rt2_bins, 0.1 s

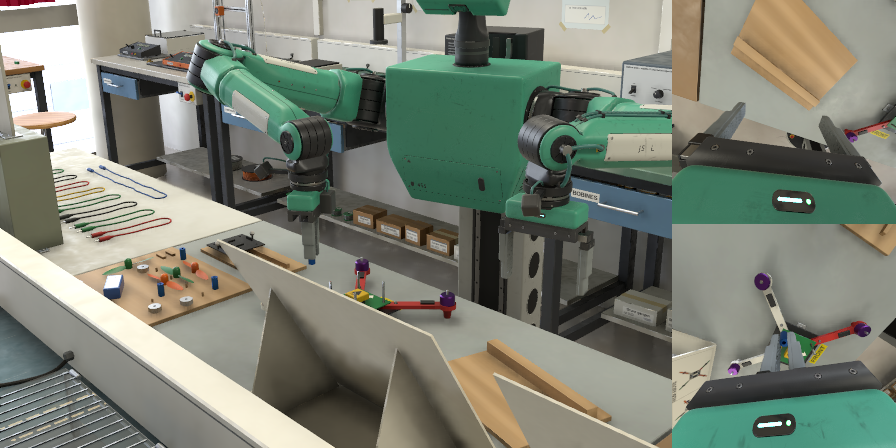R 566 -56 129, 0 -1 -100, -94 -35 0, 11. L 564 384 170, 0 0 -100, -3 -100 0, 110. Base. Camera 1688 825 680, -76 -56 -33, -58 81 -4

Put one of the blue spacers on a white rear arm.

0 126 136 124 127 129 116 255 128 128 128 128 128 128 0 128 128 128
